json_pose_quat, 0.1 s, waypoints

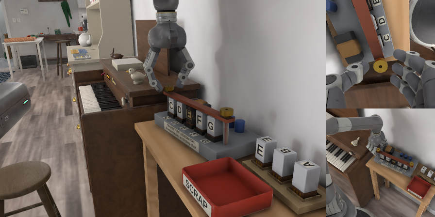R 562 178 939, 0 0 -100, -100 1 0, 46, tips 0 -36 176, 30 33 178, 0 34 178, -30 33 178. Camera 436 -642 1130, 12 94 -32, 99 -14 -4
{"arm": {"position": [0.562, 0.178, 0.939], "rotation": [0.001, -0.703, 0.712, 0.001], "gripper": 0.046, "thumb": [0.000, -0.036, 0.176], "index": [0.030, 0.033, 0.178], "middle": [0.000, 0.034, 0.178], "ring": [-0.030, 0.033, 0.178]}}

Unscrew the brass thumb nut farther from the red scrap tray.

{"arm": {"position": [0.562, 0.178, 0.938], "rotation": [0.001, -0.566, 0.825, 0.000], "ring": [-0.030, 0.032, 0.177]}}
